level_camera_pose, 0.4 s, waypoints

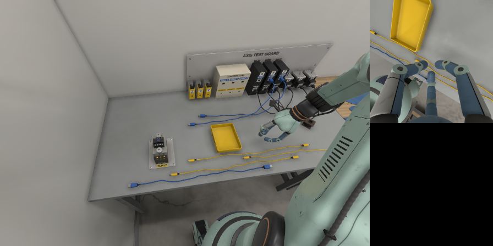R 354 586 362, -37 93 1, 93 37 -2, 19, tips 0 -17 146, 15 9 147, -15 9 147. Base. Head -8 54. Camera 1542, 0 81 59, 100 0 0
R589647341463593501593537498019t500500500i500500500m500500500 B500500500 E500500

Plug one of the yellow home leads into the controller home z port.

R579656324471596496595529510018i501500500m501500500 B500500501
